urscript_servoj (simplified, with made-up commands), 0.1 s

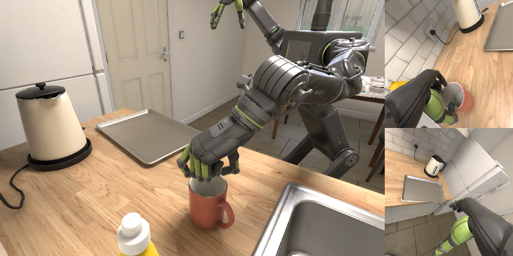R joints 138 16 -91 92 -80 91 -105, 427 6 1292, 0 0 -100, 100 0 0, 96, tips 15 -12 123, 21 106 124, 4 106 125, -13 107 122, -28 104 102. L joints 79 45 -31 26 58 -70 -30, 623 576 1019, 0 0 -100, -100 0 0, 28, tips 16 -17 107, 16 -77 107, 6 -43 74, -10 -41 64, -21 -39 59. Torso joints 437. Camera 704 893 1294, -13 -88 -45, -99 15 0
right: servoj([2.4026, 0.2855, -1.5951, 1.5980, -1.3934, 1.5929, -1.8289])
right: rq_move(0)
right: set_thumb([0.015, -0.012, 0.123])
right: set_index([0.021, 0.106, 0.124])
right: set_middle([0.004, 0.106, 0.125])
right: set_ring([-0.013, 0.107, 0.122])
right: set_little([-0.028, 0.104, 0.102])
left: servoj([1.3750, 0.7887, -0.5325, 0.4598, 1.0038, -1.2291, -0.5310])
left: rq_move(181)
left: set_thumb([0.016, -0.017, 0.107])
left: set_index([0.016, -0.077, 0.107])
left: set_middle([0.006, -0.043, 0.074])
left: set_ring([-0.010, -0.041, 0.064])
left: set_little([-0.021, -0.039, 0.059])
set_torso([0.437])

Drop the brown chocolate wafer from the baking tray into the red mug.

right: servoj([2.4034, 0.2858, -1.5947, 1.5991, -1.3930, 1.5933, -1.8279])
left: servoj([1.3539, 0.8345, -0.5245, 0.6002, 1.0026, -1.3047, -0.4520])
left: rq_move(180)
left: set_ring([-0.010, -0.040, 0.065])
